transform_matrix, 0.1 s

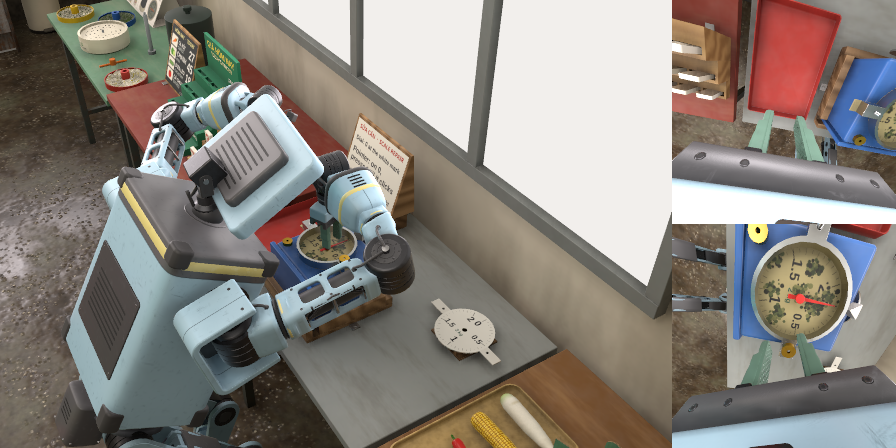R 429 -5 247, 0 1 -100, 91 42 0, 36. L 426 321 264, 1 0 -100, -1 -100 0, 30. Base. Camera -245 -1228 1397, 38 68 -62, 86 -50 -2
right matrix: -0.416 0.909 -0.004 0.429 0.909 0.416 0.011 -0.005 0.011 0.001 -1.000 0.247; gripper: 0.036
left matrix: 1.000 -0.011 0.008 0.426 -0.011 -1.000 0.000 0.321 0.008 0.000 -1.000 0.264; gripper: 0.030
base: 0.000 0.000 0.000

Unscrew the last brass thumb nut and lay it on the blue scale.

right matrix: -0.304 0.953 -0.007 0.442 0.952 0.305 0.012 -0.034 0.013 -0.003 -1.000 0.251
left matrix: 1.000 -0.012 0.007 0.427 -0.012 -1.000 0.001 0.321 0.007 -0.001 -1.000 0.264
